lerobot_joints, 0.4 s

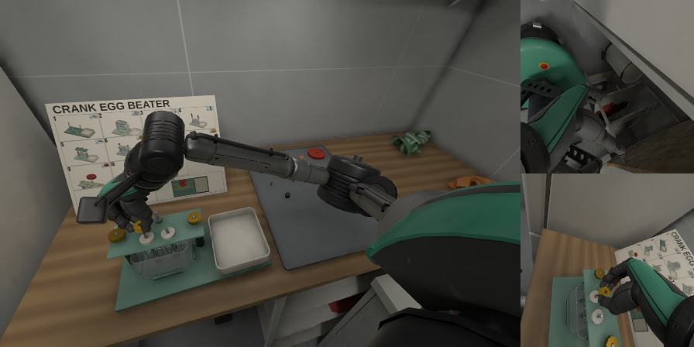R joints 62 35 -58 121 52 -82 32, 433 -3 1010, 0 -1 -100, 76 65 -1, 13, tips 15 30 124, 24 57 125, 5 59 125, -10 43 56, -22 42 51. L joints -23 17 16 81 94 -74 60, 276 231 694, 37 -91 18, -12 15 98, 96, tips 15 12 123, 21 -106 124, 4 -106 125, -13 -107 122, -28 -104 102. Torso joints 287. Base. Head -34 36. Camera 108 -49 1352, 62 -45 -64, -56 -83 5
{"right_j1.pos": 62.2, "right_j2.pos": 34.7, "right_j3.pos": -57.5, "right_j4.pos": 120.8, "right_j5.pos": 52.3, "right_j6.pos": -82.4, "right_j7.pos": 31.7, "right_grip.pos": 13, "right_thumb_x.pos": 15.1, "right_thumb_y.pos": 30.0, "right_thumb_z.pos": 124.1, "right_index_x.pos": 24.1, "right_index_y.pos": 56.6, "right_index_z.pos": 125.0, "right_middle_x.pos": 5.0, "right_middle_y.pos": 59.0, "right_middle_z.pos": 125.1, "right_ring_x.pos": -9.9, "right_ring_y.pos": 43.0, "right_ring_z.pos": 55.7, "right_little_x.pos": -21.9, "right_little_y.pos": 42.1, "right_little_z.pos": 50.9, "left_j1.pos": -23.3, "left_j2.pos": 16.8, "left_j3.pos": 15.6, "left_j4.pos": 81.5, "left_j5.pos": 94.0, "left_j6.pos": -73.9, "left_j7.pos": 60.4, "left_grip.pos": 100, "left_thumb_x.pos": 15.1, "left_thumb_y.pos": 12.0, "left_thumb_z.pos": 123.1, "left_index_x.pos": 21.1, "left_index_y.pos": -105.7, "left_index_z.pos": 124.2, "left_middle_x.pos": 4.0, "left_middle_y.pos": -106.2, "left_middle_z.pos": 125.3, "left_ring_x.pos": -12.5, "left_ring_y.pos": -106.9, "left_ring_z.pos": 121.5, "left_little_x.pos": -28.1, "left_little_y.pos": -104.4, "left_little_z.pos": 102.2, "t1.pos": 286.9, "forward.pos": 0.0, "left.pos": 0.0, "turn_left.pos": 0.0, "pan.pos": -33.9, "tilt.pos": 36.1}

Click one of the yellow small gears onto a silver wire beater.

{"right_j1.pos": 61.8, "right_j2.pos": 35.2, "right_j3.pos": -57.5, "right_j4.pos": 121.9, "right_j5.pos": 52.0, "right_j6.pos": -82.4, "right_j7.pos": 32.2, "right_grip.pos": 0, "right_thumb_x.pos": 15.7, "right_thumb_y.pos": 49.9, "right_thumb_z.pos": 117.8, "right_index_x.pos": 22.0, "right_index_y.pos": 48.1, "right_index_z.pos": 121.5, "right_middle_x.pos": 5.1, "right_middle_y.pos": 47.7, "right_middle_z.pos": 119.7, "right_ring_x.pos": -10.0, "right_ring_y.pos": 43.3, "right_ring_z.pos": 55.5, "right_little_x.pos": -21.3, "right_little_y.pos": 41.2, "right_little_z.pos": 51.4, "left_j1.pos": -23.3, "left_j2.pos": 16.8, "left_j3.pos": 15.6, "left_j4.pos": 81.5, "left_j5.pos": 94.0, "left_j6.pos": -73.9, "left_j7.pos": 60.4, "left_grip.pos": 100, "left_thumb_x.pos": 15.1, "left_thumb_y.pos": 12.0, "left_thumb_z.pos": 123.1, "left_index_x.pos": 21.1, "left_index_y.pos": -105.6, "left_index_z.pos": 124.2, "left_middle_x.pos": 4.0, "left_middle_y.pos": -106.2, "left_middle_z.pos": 125.3, "left_ring_x.pos": -12.5, "left_ring_y.pos": -106.9, "left_ring_z.pos": 121.5, "left_little_x.pos": -28.1, "left_little_y.pos": -104.4, "left_little_z.pos": 102.2, "t1.pos": 286.9, "forward.pos": -0.2, "left.pos": 0.0, "turn_left.pos": 0.0, "pan.pos": -33.9, "tilt.pos": 36.0}
